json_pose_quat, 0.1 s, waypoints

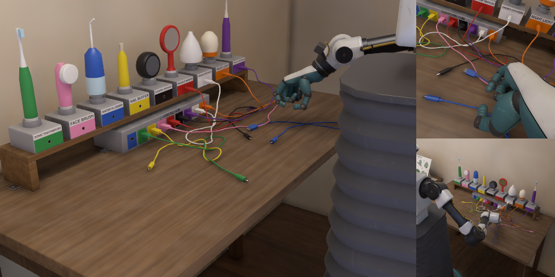R 376 -381 61, 8 40 -91, 98 -20 0, 13, tips 18 27 106, 18 66 108, 6 44 74, -10 41 65, -22 40 59. Base. Camera -22 953 533, 41 -83 -38, -90 -44 -1
{"arm": {"position": [0.376, -0.381, 0.061], "rotation": [0.132, -0.757, -0.619, -0.163], "gripper": 0.013, "thumb": [0.018, 0.027, 0.106], "index": [0.018, 0.066, 0.108], "middle": [0.006, 0.044, 0.074], "ring": [-0.010, 0.041, 0.065], "little": [-0.022, 0.040, 0.059]}, "base": [0.000, 0.000, 0.000]}

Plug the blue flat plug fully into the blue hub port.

{"arm": {"gripper": 0.014, "ring": [-0.010, 0.041, 0.066], "little": [-0.021, 0.039, 0.060]}}
